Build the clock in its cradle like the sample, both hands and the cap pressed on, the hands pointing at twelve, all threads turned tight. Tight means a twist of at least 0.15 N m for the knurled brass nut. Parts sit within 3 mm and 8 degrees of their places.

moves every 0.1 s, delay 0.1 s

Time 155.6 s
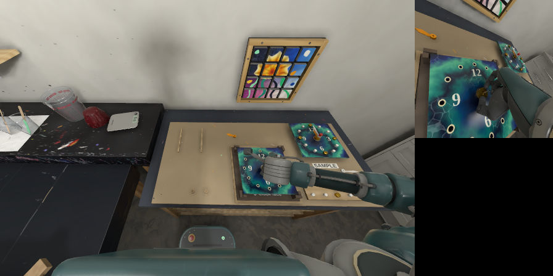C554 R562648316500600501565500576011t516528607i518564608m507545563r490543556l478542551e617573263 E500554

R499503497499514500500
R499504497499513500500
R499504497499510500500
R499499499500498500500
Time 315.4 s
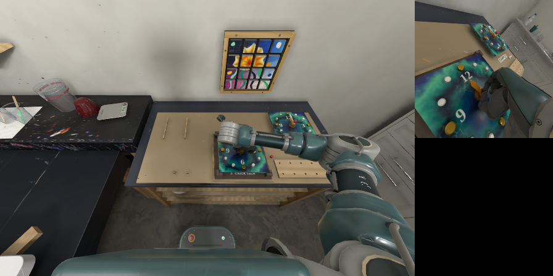C554 R538646339500600501593500537000t517538603i519555605m506544571r490540562l479540556e590584298 E500554

R499502498t501499502i499501502m500499500r499500500l501500500
R499499498t500494503i498507503m500500502r500500502l501499502e501496501
R499496498t500492502i498510503m500501504l500499504
R499493498t500491502i498510502r500500502
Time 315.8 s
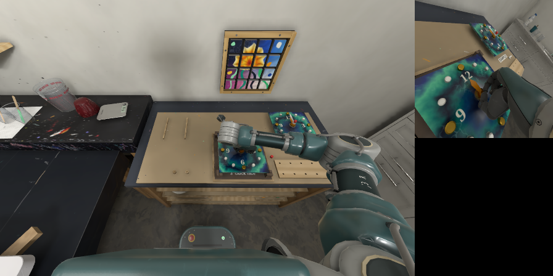C554 R538645339500600500593500537000t517537604i519556605m506543570r490540562l479540556e590583297 E500554

R498488498t500493501i499506501m500500502r500500502
R498486499t500497501i500502501m500500502r500500502l500500501e502489503
R499490499r500500502l500500501e501488504
Ri500499500m500500501e501494502
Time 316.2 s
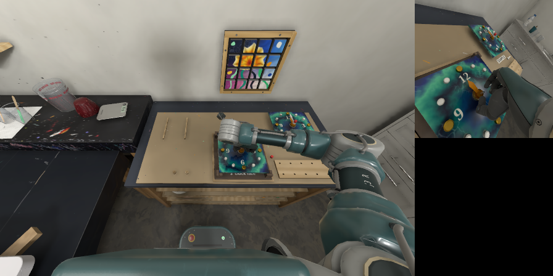C554 R538641338500600500593500537012t517528607i517566608m506544574r490540565l479539559e590579299 E500554

R499499499
hold
hold
R498502499500507500500t500495500i500505500e497499503
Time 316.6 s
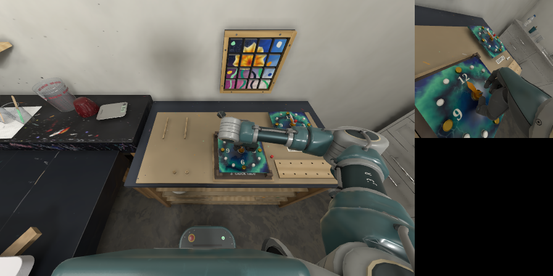C554 R538640338500600500593500537012t517528607i517566608m506544574r490540566l479539560e590579299 E500554

R498504499500513500500e493496507
R498505499500516500500e491494509
R499504499500517500500e491493509
R499505498500517500500e491493509
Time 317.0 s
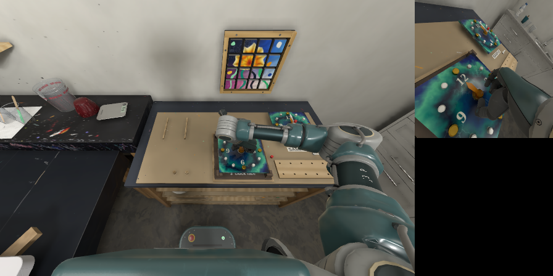C554 R538642338500600500598500521019t517523607i517570608m506544574r490540566l479539560e588578301 E500554

R499505499500516500500e491494508
R499508499499516500500e492502505
R499510500500516500500e492507503
R499512499500513500500
